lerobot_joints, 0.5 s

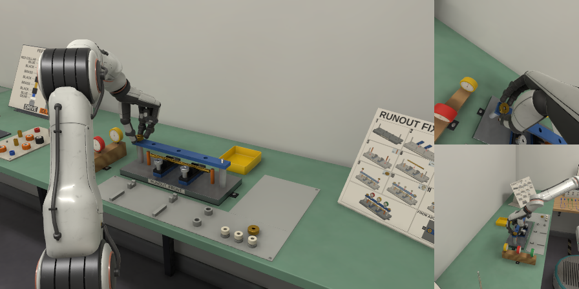R joints -37 23 84 -47 55 43, 660 360 104, 0 1 -100, 100 -8 0, 28, tips 17 42 176, 35 90 178, 9 92 178, -14 61 80, -31 59 72. Torso joints 373. Base. Camera -307 -487 651, 79 45 -42, 49 -87 0
{"j1.pos": -36.7, "j2.pos": 23.2, "j3.pos": 84.3, "j4.pos": -46.8, "j5.pos": 55.1, "j6.pos": 43.5, "grip.pos": 20, "thumb_x.pos": 16.6, "thumb_y.pos": 42.0, "thumb_z.pos": 176.2, "index_x.pos": 35.0, "index_y.pos": 90.4, "index_z.pos": 177.9, "middle_x.pos": 8.7, "middle_y.pos": 92.0, "middle_z.pos": 177.8, "ring_x.pos": -14.3, "ring_y.pos": 60.8, "ring_z.pos": 79.7, "little_x.pos": -31.4, "little_y.pos": 59.4, "little_z.pos": 72.1, "t1.pos": 373.1, "forward.pos": 0.0, "left.pos": 0.0, "turn_left.pos": 0.0}

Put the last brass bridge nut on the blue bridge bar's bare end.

{"j1.pos": -36.4, "j2.pos": 22.2, "j3.pos": 84.2, "j4.pos": -46.5, "j5.pos": 56.1, "j6.pos": 42.1, "grip.pos": 27, "thumb_x.pos": 20.5, "thumb_y.pos": 38.2, "thumb_z.pos": 176.3, "index_x.pos": 34.2, "index_y.pos": 95.3, "index_z.pos": 177.9, "middle_x.pos": 8.7, "middle_y.pos": 96.7, "middle_z.pos": 177.8, "ring_x.pos": -14.2, "ring_y.pos": 57.3, "ring_z.pos": 90.7, "little_x.pos": -30.3, "little_y.pos": 56.3, "little_z.pos": 80.6, "t1.pos": 373.2, "forward.pos": -0.1, "left.pos": 0.0, "turn_left.pos": 0.0}
